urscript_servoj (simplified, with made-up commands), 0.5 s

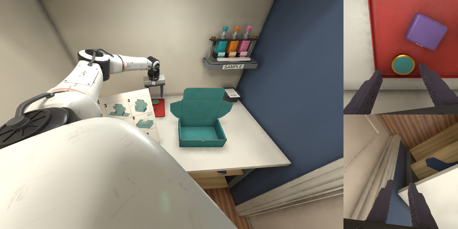R joints 120 51 -111 118 92 -71 52, 478 -192 240, 34 8 -94, -24 97 0, 30. L joints 95 70 -115 58 -89 65 -126, 475 674 80, 11 22 -97, -90 43 0, 74. Torso joints 383. Base. Head 50 44. Camera 122 64 557, 46 56 -69, 77 -64 0
right: servoj([2.0937, 0.8876, -1.9353, 2.0540, 1.6000, -1.2441, 0.9093])
right: rq_move(196)
left: servoj([1.6606, 1.2242, -2.0116, 1.0104, -1.5530, 1.1358, -2.1998])
left: rq_move(107)
set_torso([0.383])
set_base([0.000, 0.000, 0.0000])
set_head([0.8804, 0.7594])

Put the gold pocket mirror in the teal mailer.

right: servoj([2.0935, 0.8867, -1.9353, 2.0533, 1.6001, -1.2440, 0.9094])
left: servoj([1.5394, 1.1565, -1.9957, 0.8552, -1.4636, 1.0556, -2.2897])
left: rq_move(115)
set_base([0.000, 0.000, -0.0002])
set_head([0.8787, 0.7591])
